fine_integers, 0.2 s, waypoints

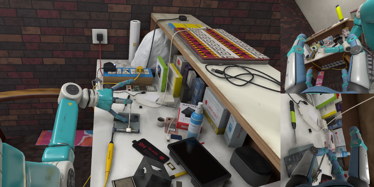R 565 -531 78, 24 -93 -26, -85 -33 40, 0, tips 0 -4 120, 76 0 122, 0 5 122, -73 0 123. L 339 61 326, 8 -99 -7, -95 -10 31, 126, tips 0 73 123, 73 0 123, 0 -73 123, -73 0 123. Camera -131 -443 528, 85 -16 -51, -14 -99 7
56548,-53067,7797,17602,-8436,9532,0,0,-444,12036,7589,0,12211,0,532,12200,-7254,0,12323,33864,6094,32620,14505,-9651,10085,12610,0,7273,12311,7281,0,12308,0,-7281,12307,-7281,0,12308

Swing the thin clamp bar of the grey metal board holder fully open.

55954,-52983,8397,17163,-8763,10459,0,0,1700,10239,7557,0,12225,0,-2727,8859,-7634,0,12161,33897,6032,32615,14477,-9723,10150,12610,0,7274,12311,7282,0,12307,0,-7281,12307,-7282,0,12307
